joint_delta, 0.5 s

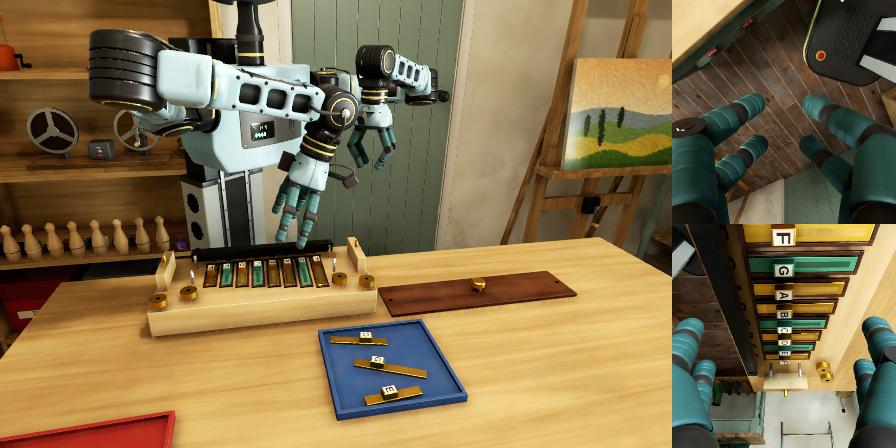R joints 115 43 -113 115 111 -99 107, 365 -201 143, -24 -29 -93, 77 -64 0, 112, tips 19 -66 131, 19 65 131, -19 66 131, -19 -65 131. L joints 91 43 -73 129 -78 103 -77, 331 111 191, 0 0 -100, -96 -27 0, 26, tips 19 21 131, 19 -21 131, -19 -21 131, -19 20 131. Torso joints 636. Base. Camera 863 -678 442, -58 71 -40, 78 63 1

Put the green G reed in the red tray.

R479499488502477520503469t500520499i500483499m500482500r500518499 L500500500500500500500499t500501500i500500500m500500500r500500500 B500500500
